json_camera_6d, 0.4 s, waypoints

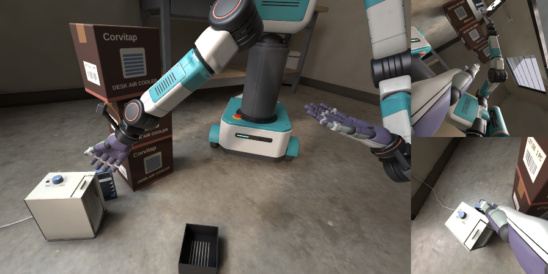R -318 100 536, -46 81 -35, -49 10 87, 26, tips 56 104 74, 27 140 92, 4 149 97, -17 142 93, -40 121 80. L 338 -88 440, -30 -85 -43, 79 2 -61, 27, tips 56 -104 74, 27 -141 92, 5 -150 97, -17 -142 92, -40 -121 80. Camera 575, 5 -87 -49
{"right": {"position": [-0.318, 0.100, 0.536], "rotation": [-0.740, -0.572, -0.354, -0.489, 0.097, 0.867], "gripper": 0.026, "thumb": [0.056, 0.104, 0.074], "index": [0.027, 0.140, 0.092], "middle": [0.004, 0.149, 0.097], "ring": [-0.017, 0.142, 0.093], "little": [-0.040, 0.121, 0.080]}, "left": {"position": [0.338, -0.088, 0.440], "rotation": [-0.527, 0.521, -0.672, 0.795, 0.022, -0.607], "gripper": 0.027, "thumb": [0.056, -0.104, 0.074], "index": [0.027, -0.141, 0.092], "middle": [0.005, -0.150, 0.097], "ring": [-0.017, -0.142, 0.092], "little": [-0.040, -0.121, 0.080]}}

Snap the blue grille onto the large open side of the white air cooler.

{"right": {"position": [-0.336, 0.084, 0.549], "rotation": [-0.707, -0.520, -0.480, -0.514, -0.088, 0.853], "gripper": 0.026, "thumb": [0.056, 0.104, 0.074], "index": [0.027, 0.141, 0.091], "middle": [0.004, 0.149, 0.097], "ring": [-0.018, 0.142, 0.092], "little": [-0.040, 0.121, 0.080]}, "left": {"position": [0.338, -0.088, 0.440], "rotation": [-0.527, 0.521, -0.672, 0.795, 0.021, -0.607], "gripper": 0.027, "thumb": [0.055, -0.104, 0.074], "index": [0.027, -0.141, 0.092], "middle": [0.005, -0.149, 0.098], "ring": [-0.017, -0.142, 0.092], "little": [-0.040, -0.120, 0.080]}}
